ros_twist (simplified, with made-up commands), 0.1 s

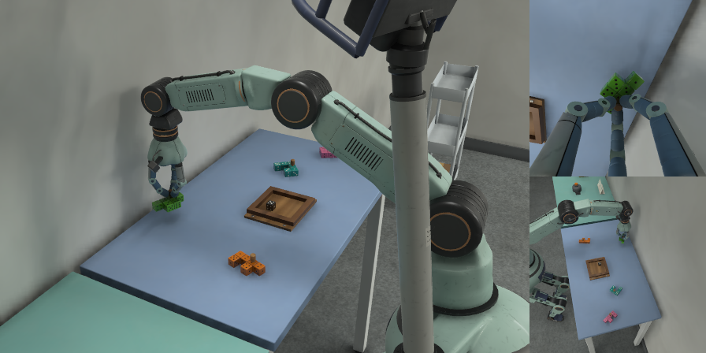R 599 220 883, 0 -1 -100, 100 8 0, 7, tips 0 -11 146, 11 6 147, -11 5 147. Base. Camera -441 904 1608, 63 -61 -49, -70 -72 0

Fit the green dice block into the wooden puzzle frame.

twist: {linear: {x: -0.111, y: -0.195, z: 0.008}, angular: {x: 0.00, y: 0.00, z: -0.89}}
gripper: {position: 0.000}
thumb: {thumb_x: 0.000, thumb_y: 0.000, thumb_z: 0.000}
index: {index_x: 0.000, index_y: 0.000, index_z: 0.000}
middle: {middle_x: 0.000, middle_y: 0.000, middle_z: 0.000}
cmd_vel: {linear: {x: 0.000, y: 0.000}, angular: {z: 0.00}}
